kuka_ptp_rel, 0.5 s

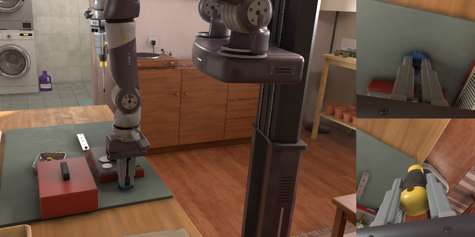R joints 18 27 21 90 0 41 -164, 462 -320 1124, 1 0 -100, -57 -82 -1, 32. L joints 15 61 22 102 -2 -5 -87, 367 270 873, 1 0 -100, 96 27 1, 12. Torso joints 883. Base. Camera 352 1134 1331, -13 -94 -31, -99 12 4

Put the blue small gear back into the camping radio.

R: GRIP(0.0)
L: PTP_REL {A1 -1.66, A2 -10.79, A3 -1.23, A4 8.47, A5 -1.69, A6 3.55, A7 3.36}
L: GRIP(8.6)
